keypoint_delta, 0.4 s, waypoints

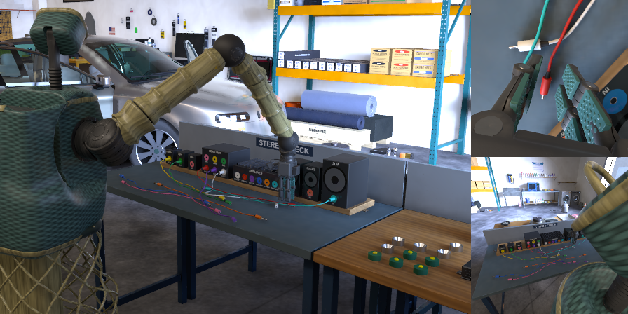R 216 667 2238, 0 100 -1, 46 1 89, 30. Camera 711, 0 22 98, 100 -1 0

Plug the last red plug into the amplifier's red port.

R505508496496500512486500499
